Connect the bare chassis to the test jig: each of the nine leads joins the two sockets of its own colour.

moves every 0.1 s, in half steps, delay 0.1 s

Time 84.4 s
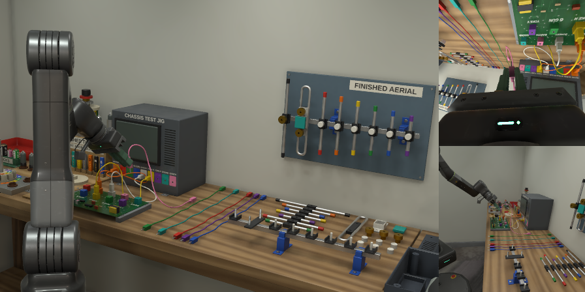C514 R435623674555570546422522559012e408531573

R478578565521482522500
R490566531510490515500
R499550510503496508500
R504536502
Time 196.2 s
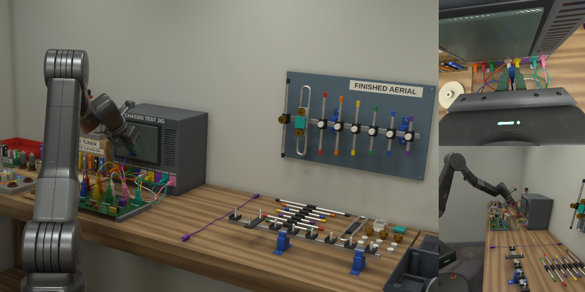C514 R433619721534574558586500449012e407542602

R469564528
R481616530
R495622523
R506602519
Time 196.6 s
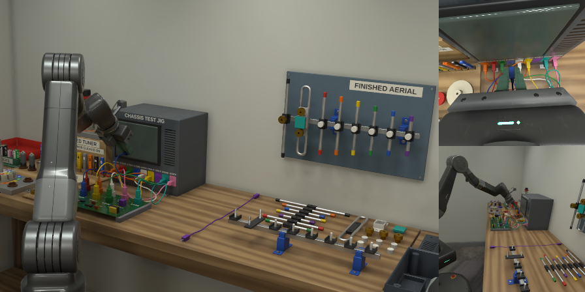C514 R427632727534574558587499450012e405549613

R510578517
R510550515
R507530511
R505514505
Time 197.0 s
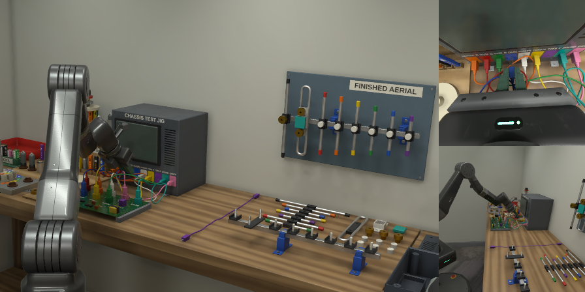C514 R429646730534574558587499450012e405554620

hold
R500502498500500502500
R500500498
hold
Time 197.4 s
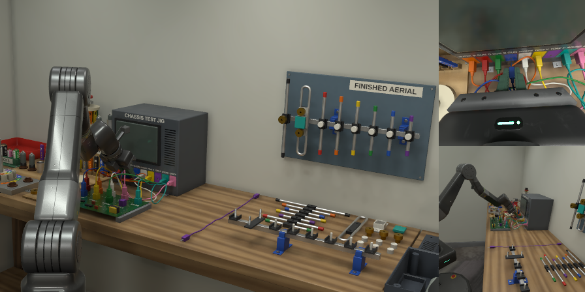C514 R429648731533575558587500450012e406555621

hold
hold
R500492498507500495500
R498484498513500490500
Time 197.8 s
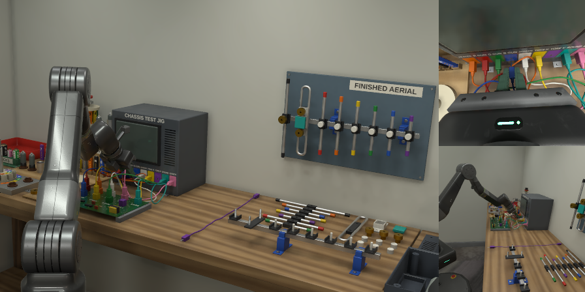C514 R429647731534573559587500450012e406555621

R501490506511500493500
R503502512509500495500
R507512507
R506514499
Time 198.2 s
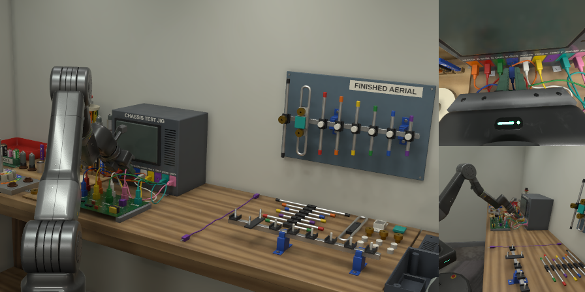C514 R430647733537567564587499450012e407556621

R506510497
hold
hold
R500500498
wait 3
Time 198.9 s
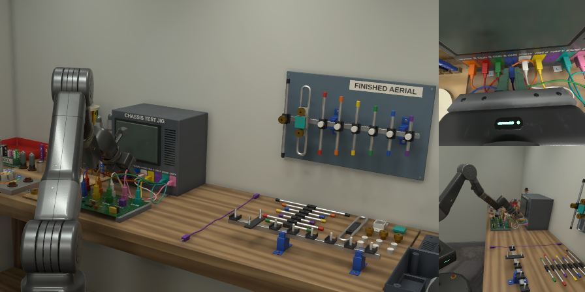C514 R430648733537567564587499450012e407556622

R500494498500498500500
R500486498
R498482500
R496486500
R496492500
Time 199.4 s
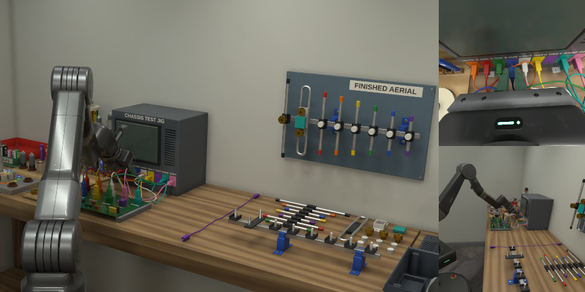C514 R430645733537567564587499451012e407555620

R498496500
hold
hold
hold
R500508498
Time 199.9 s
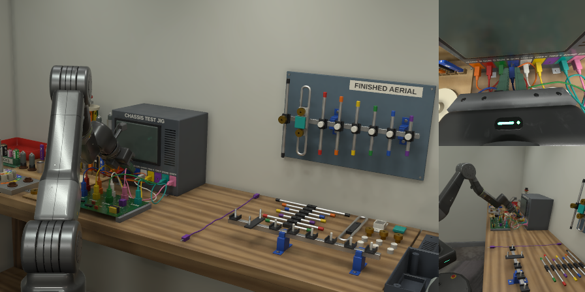C514 R429644733537567564587499451012e406554620

R500514498
R502518498
R502516498500500502500
R502512498
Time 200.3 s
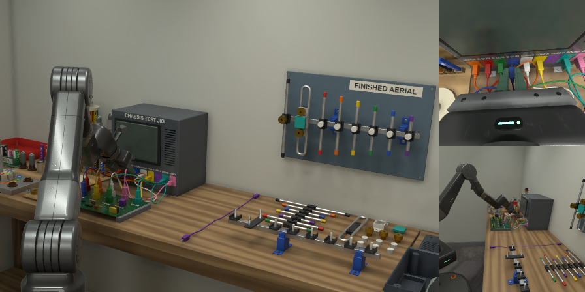C514 R429647733536568564587500451012e407556622

R502508498500500500500
R504506498
R506502497
hold
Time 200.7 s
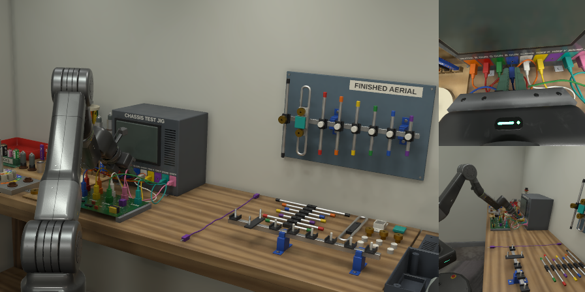C514 R430648733536568564587500451012e407556622

R502500498
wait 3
R502500498
R502500498504502500500
R502500502
R505502505
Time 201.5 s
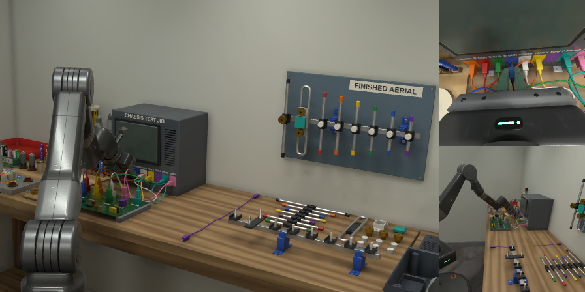C514 R430648733537567565587500450012e408556622

R507502507
R507500509
R507500509
R509502511502500498500
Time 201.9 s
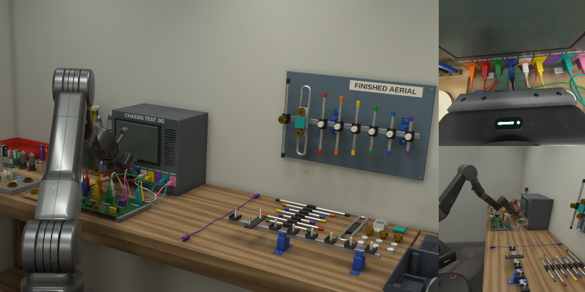C514 R431648735537567565587500450012e408557623

R509500511
R510500515
R512500519504500498500
R513500521
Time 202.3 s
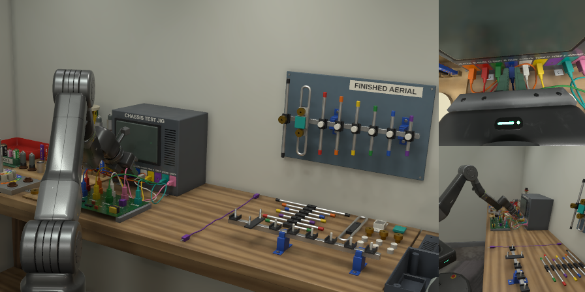C514 R432648736537567564587500450012e408558624

R512500519506500497500
R515500522
R502502500500500500500
hold
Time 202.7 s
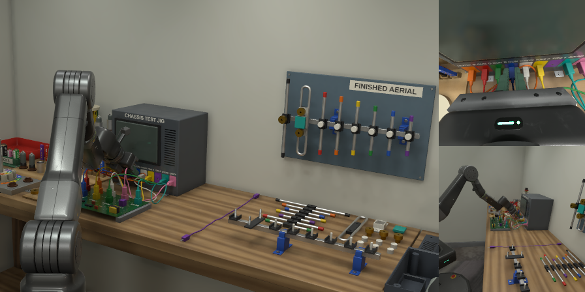C514 R432648736538566565587500450012e408558624

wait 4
R504500500
R502500498
hold
R502500496
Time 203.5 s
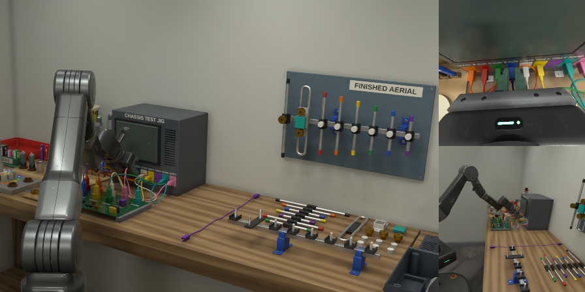C514 R432648736537566565587500450012e408558624

hold
hold
R500500498
hold
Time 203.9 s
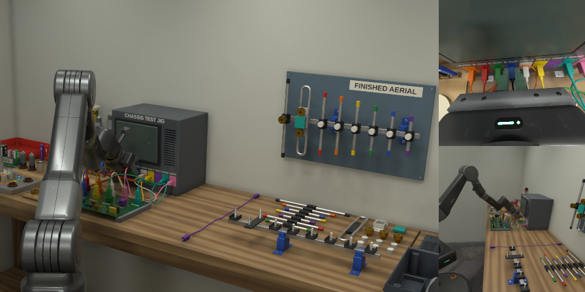C514 R432648736537566565587500450012e408558624

hold
hold
R500500498500500500510
R500500498500500500509
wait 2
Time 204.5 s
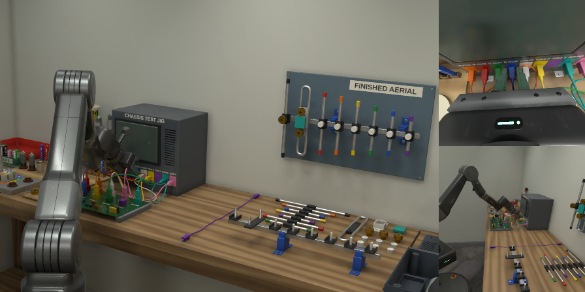C514 R432648736537566565587499450022e408558624

R499492490
R490468471
R489438459502502500500
R501406458
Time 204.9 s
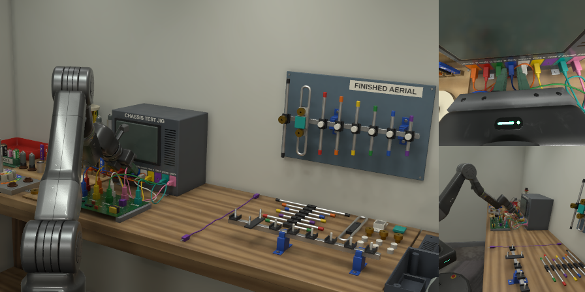C514 R431643732538566565587500450021e408555621

R521392455500508504500
R538396443500526514500
R550420430499544524500
R557456419502562534500
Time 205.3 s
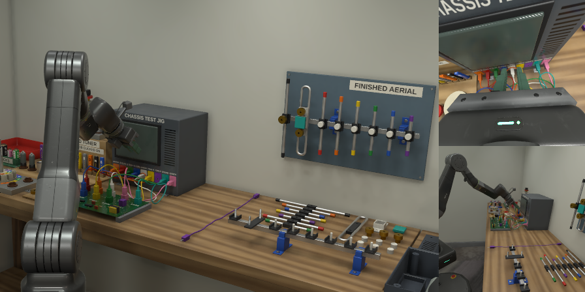C514 R436621722541568560579506439021e408544606

R560486412503576540500
R560504412503582538500
R558510415502582536500
R556512415502584532500
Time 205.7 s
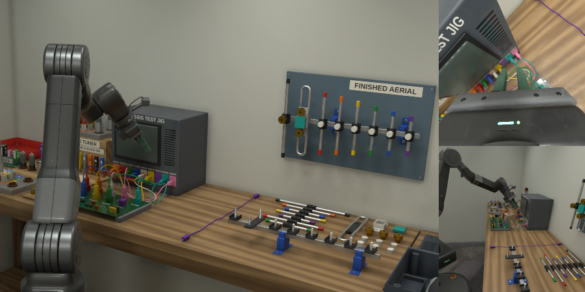C514 R448618704547580538533524409021e410539597

R554510415502586530500
R553512417499586526500
R551512417499586524500
R549512418497586523500
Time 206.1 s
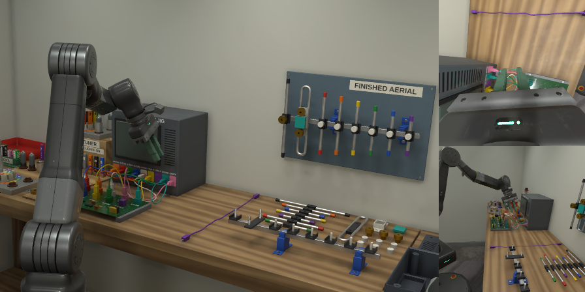C514 R460620684542591507461525411021e415538596

R549508420494586519500
R547508422492586517500
R545508422492586515500
R543508422490584513500
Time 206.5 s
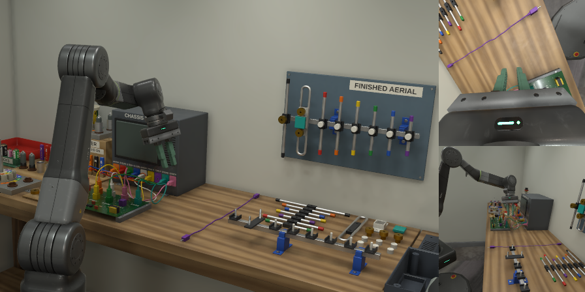C514 R470621667525595481413513452021e422539597

R541508423486582514500
R541506425481582512500
R541508425477580511500
R539516425473576511500
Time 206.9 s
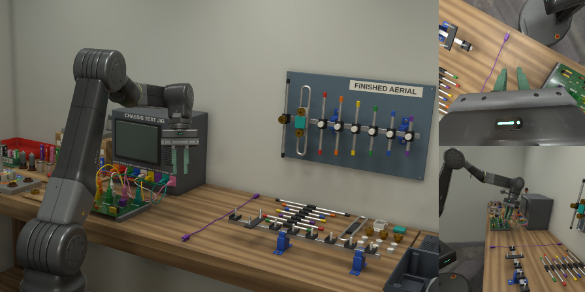C514 R478622653501593464400503503021e429541598

R538534427469568514500
R536564431467552514500
R531588442467534514500
R521600459473516511500
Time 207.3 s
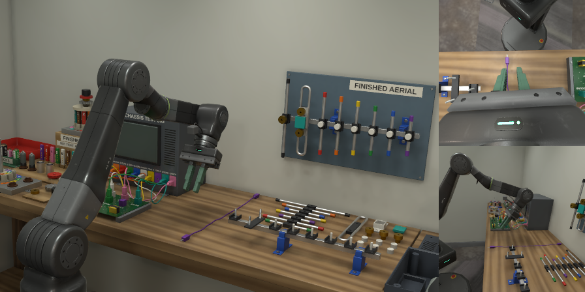C514 R487635636471580447413500548021e447550606

R511594475483504508500
R505570487
R502542496
R500518498500500500500
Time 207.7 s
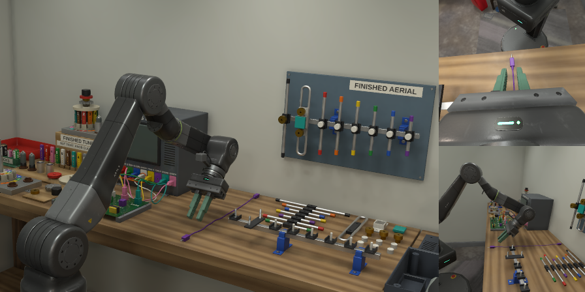C514 R488650633466574442414500550021e453558612

hold
hold
hold
hold
R485518476500498500500
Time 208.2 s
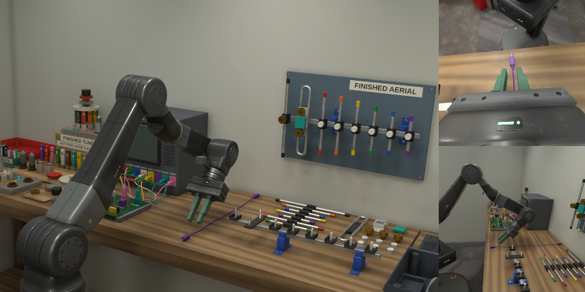C514 R488650633466574442414500550021e453558612

R472532455502496500500
R473534459
R485530476
R492522487
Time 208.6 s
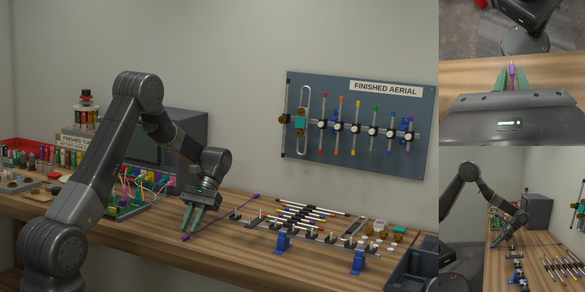C514 R484657626467574442413500549021e451556610

R497514492
R498506496
R500502498500500500479
hold
